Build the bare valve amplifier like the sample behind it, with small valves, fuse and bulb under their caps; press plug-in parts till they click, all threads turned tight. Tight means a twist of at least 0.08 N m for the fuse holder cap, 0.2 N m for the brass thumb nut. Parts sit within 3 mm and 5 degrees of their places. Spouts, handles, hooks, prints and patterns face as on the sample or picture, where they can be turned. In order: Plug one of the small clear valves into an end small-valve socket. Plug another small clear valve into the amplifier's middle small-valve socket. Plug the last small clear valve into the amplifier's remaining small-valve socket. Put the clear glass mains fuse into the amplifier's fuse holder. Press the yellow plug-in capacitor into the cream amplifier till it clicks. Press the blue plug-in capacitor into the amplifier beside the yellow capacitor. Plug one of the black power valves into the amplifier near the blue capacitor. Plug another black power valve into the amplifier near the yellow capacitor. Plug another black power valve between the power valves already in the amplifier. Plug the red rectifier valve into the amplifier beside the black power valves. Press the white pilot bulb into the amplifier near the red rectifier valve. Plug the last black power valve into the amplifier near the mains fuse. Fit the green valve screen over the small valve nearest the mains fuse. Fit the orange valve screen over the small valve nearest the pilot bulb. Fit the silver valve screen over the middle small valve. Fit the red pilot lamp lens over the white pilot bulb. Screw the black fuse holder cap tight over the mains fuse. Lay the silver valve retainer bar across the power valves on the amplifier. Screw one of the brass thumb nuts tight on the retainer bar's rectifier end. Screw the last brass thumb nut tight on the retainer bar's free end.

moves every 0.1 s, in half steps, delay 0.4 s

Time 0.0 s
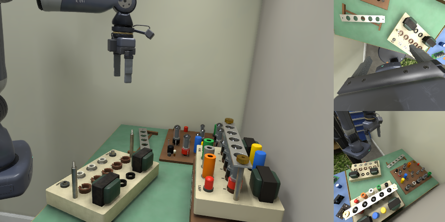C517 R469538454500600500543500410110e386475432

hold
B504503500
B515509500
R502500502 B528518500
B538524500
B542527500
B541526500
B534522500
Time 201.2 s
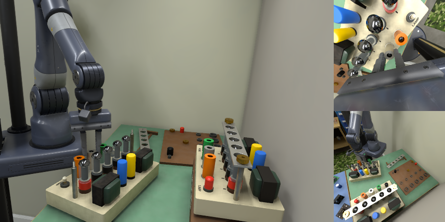C517 R452591420501600500409501459027e408475465

hold
R500510502
R500504502
R500500502
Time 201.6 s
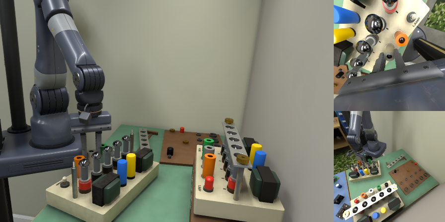C517 R452592420501600500409501459028e409475464

R500496502
hold
hold
R500496500500500500510
R500496500500500500509
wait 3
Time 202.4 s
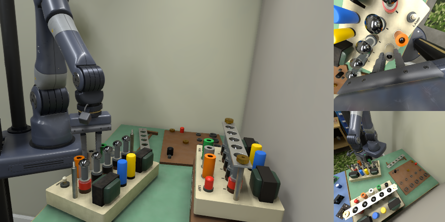C517 R452592420501600500409501459027e408475464

hold
R500496502
R502478502
R505462507
R518464529502496500500
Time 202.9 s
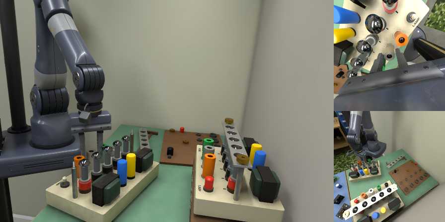C517 R452592420501600500409501459036e408475465

R535474553502492500500
R549486571500482500500
R556496580500472500500
R557504585500458500500
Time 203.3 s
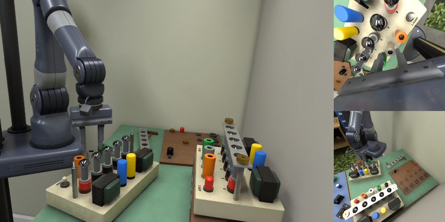C517 R453586421501600500409501459036e406474467

R557508587500448500500
R559508587500440500500
R559508585500436500500
R559510587502432498500
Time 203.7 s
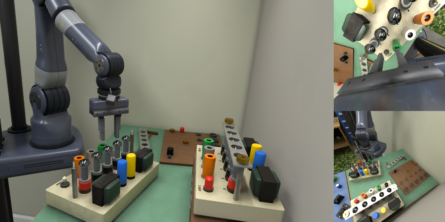C517 R464584437501600500417501444036e404474472

R559510585502434498500
R559510587500434500500
R559510587500434500500
R559510587502434500500
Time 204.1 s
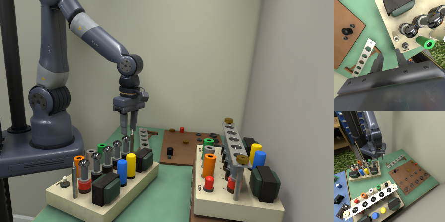C517 R477585456500600499450500413036e410474472

R561510587502434500500
R559510585500434500500
R559510585500434500500
R557510585502436498500
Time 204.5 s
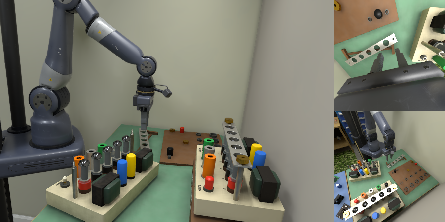C517 R490587475500600499498499400036e420476475

R557508585502436498500
R557508585500436500500
R559510585500436500500
R559512585500440500500
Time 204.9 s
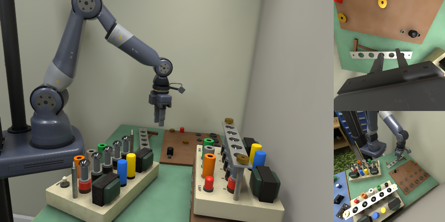C517 R503590495500600499547499412036e433481482

R557514583502446500500
R557520583502456500500
R554526578500468498500
R540534560500482498500
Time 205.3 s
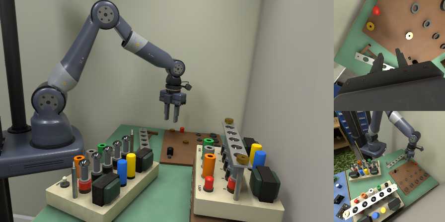C517 R516592514500600499583500444036e445488490

R525536538
R512522516502498498500
R501506504
hold
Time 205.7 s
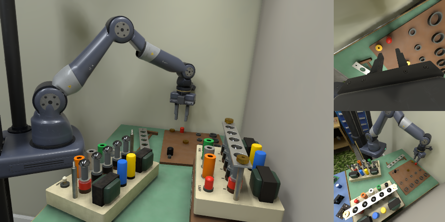C517 R527597532500600499596500471036e456499500

hold
hold
hold
R498498498
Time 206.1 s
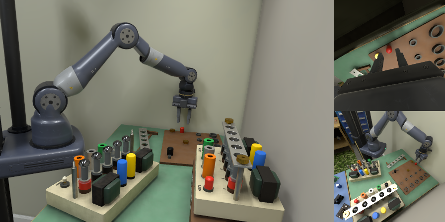C517 R530602535500600500596500473036e460504504

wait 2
R495520495500500500496
R495542493
R497546495
R498536498
R498520500
hold
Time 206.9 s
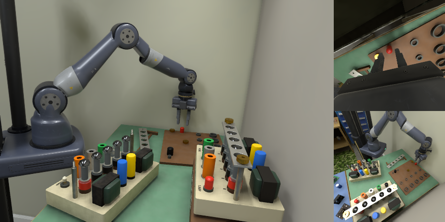C517 R529605535500600500596500473032e460505504

hold
R498498498
R498498498500500500468
hold
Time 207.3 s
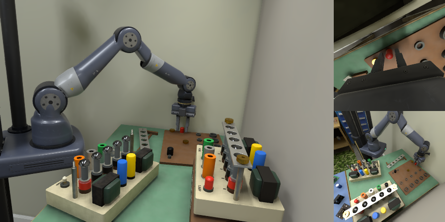C517 R529612535500600500596500473032e463508505

hold
hold
hold
hold
hold
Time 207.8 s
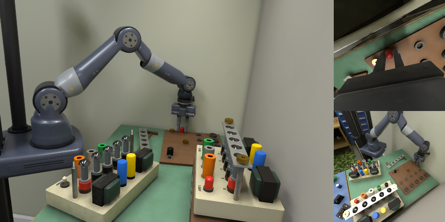C517 R529612534500600500596500473020e463508505

hold
R498494498
R498476498
R498454498
R493426489500502500500
R485410478500504500500
R471410458500510500500
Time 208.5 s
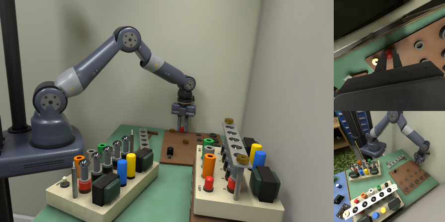C517 R529611534500600500596500473019e463507505

R458422438500516502500
R450442422500520502500
R443458413500526500500
R440470411500532500500
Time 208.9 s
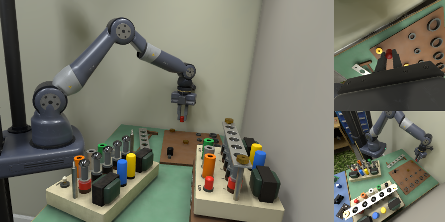C517 R527594531501600500596499471019e457500501

R438480407500536502500
R440486407498536502500
R442490409498536500500
R438490407500538500500
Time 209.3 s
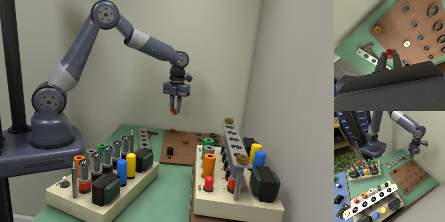C517 R516582514501600500589500454019e444488491

R438490409500536502500
R440490409498536502500
R442490409498536500500
R440488407500536500500
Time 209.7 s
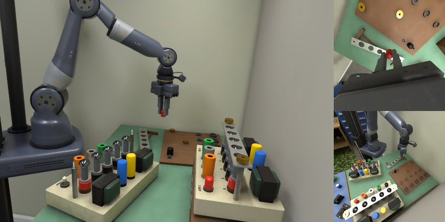C517 R503579494500600500573500431019e431480482

R440488407500538502500
R442490409498536502500
R442490409498536502500
R442490409500536500500
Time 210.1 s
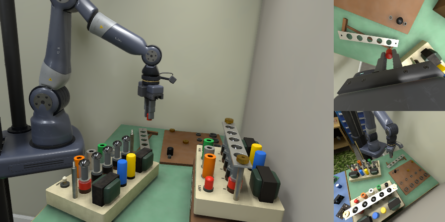C517 R490577473500600500551500414019e418476476

R442490409500536500500
R442488407498536502500
R442488405498538502500
R442490405498538502500
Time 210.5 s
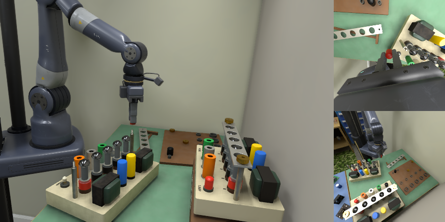C517 R477575453500600501525500403019e406474474

R444490408498536502500
R442492405498536502500
R442498407498534502500
R446510410500530502500
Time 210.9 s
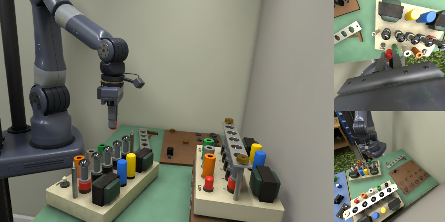C517 R464573433500600501496501400019e401474474

R448526410500526500500
R454552421498520500500
R464572439498514502500
R479574463
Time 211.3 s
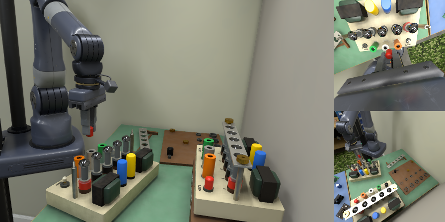C517 R450572413500600500470500405019e401474472

R490564483498502500500
R497538494498502500500
hold
hold
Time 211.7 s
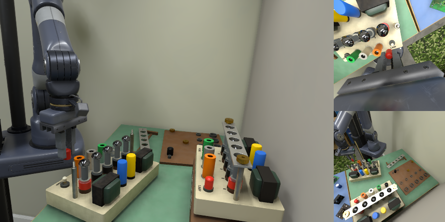C517 R441584397500600500457500410019e407475460

hold
hold
hold
R502500502
R504500503
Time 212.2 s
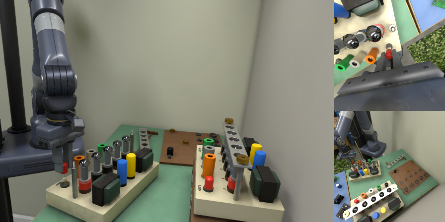C517 R440591396500600500456500410019e409477454

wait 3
R498510500502500500500
R496520497
R498524498
R500524500
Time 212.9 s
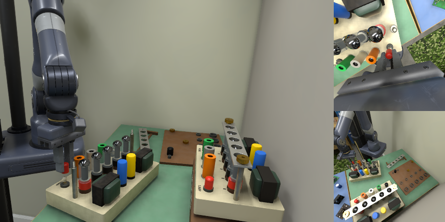C517 R441591396500600500456500410019e410477454

R500524502
R500522500
R500520500
R500522502
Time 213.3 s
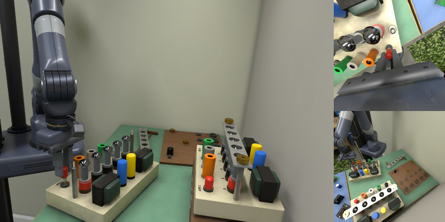C517 R440595396500600501456500410019e411478451

R500522502
R500530502
R500530502502500500500
hold
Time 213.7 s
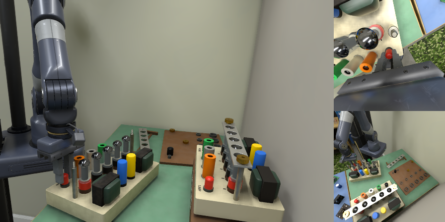C517 R440600396500600501456500410019e413479448

hold
hold
R500514502
R500506502
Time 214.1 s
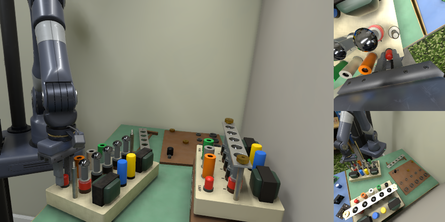C517 R440601396500600500456500410019e413480447

R500502502
R500498500
hold
hold
R500498500500500500519
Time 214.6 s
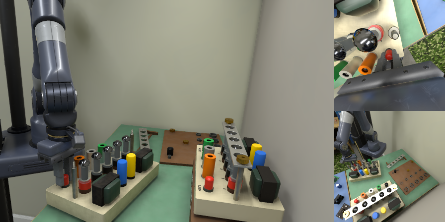C517 R440601396500600501456501410018e413480447

hold
hold
hold
hold
hold
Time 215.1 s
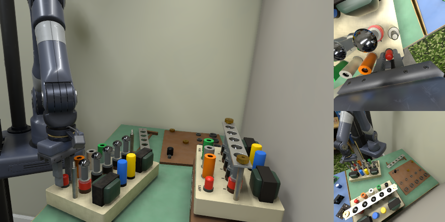C517 R440601396500600501456501410028e413480447

R500494502
R500472502
R500446502
R503420505500498500500
R509402507500494500500
R518400519500488500500
